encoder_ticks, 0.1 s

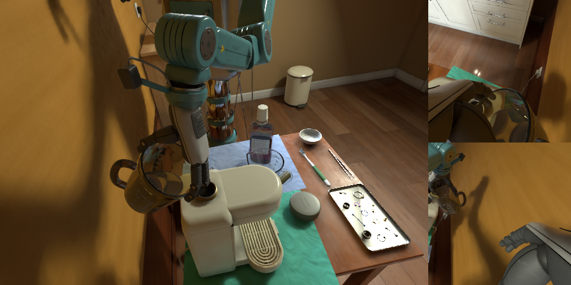R joints 148 4 -101 108 -76 75 -79, 343 57 569, 0 0 -100, 100 0 0, 96, tips 15 -12 123, 21 106 124, 4 106 125. L joints 59 19 -3 59 17 -99 96, 637 348 337, 36 -59 -72, 0 -77 64, 96, tips 15 8 123, 21 -115 117, 4 -113 122. Torso joints 424. Camera 790 607 632, -58 -49 -65, -58 81 -9
3729,2088,897,3274,1187,2907,1145,96,15,-12,123,21,106,124,4,106,125,2718,2262,2013,2717,2244,926,3142,96,15,8,123,21,-115,117,4,-113,122,424

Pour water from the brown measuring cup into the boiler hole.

3730,2089,898,3276,1187,2907,1146,96,15,-12,123,21,106,124,4,106,125,2714,2263,2025,2722,2242,926,3165,92,15,-23,124,20,-86,124,5,-86,124,424
